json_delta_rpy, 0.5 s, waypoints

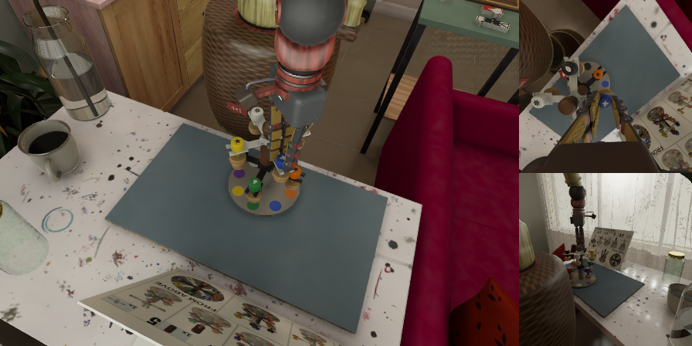R 399 215 202, 0 0 -100, 62 78 0, 24. Camera 783 330 680, -55 -23 -80, -45 89 5

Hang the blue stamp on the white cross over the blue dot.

{"arm": {"position": {"x": -0.3, "y": -0.4, "z": 2.9}, "rotation": {"roll": 0.1, "pitch": -0.1, "yaw": 0.0}, "grip": 0.29}}
